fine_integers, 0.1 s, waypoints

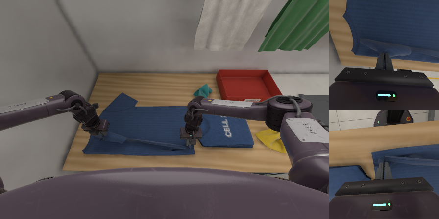R 353 -136 76, -28 0 -96, 0 100 0, 3. L 388 338 141, -3 0 -100, 0 -100 0, 4. Base. Head 0 58. Camera 126 2 820, 53 0 -85, 0 -100 0
35344,-13610,7611,10,-28613,-22,282,38844,33776,14057,31404,-44,-544,368,0,0,0,20,10133

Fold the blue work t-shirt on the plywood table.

33170,-13669,10045,5,-28951,-12,0,34830,33843,18716,31396,-48,-996,322,3,24,0,99,10114
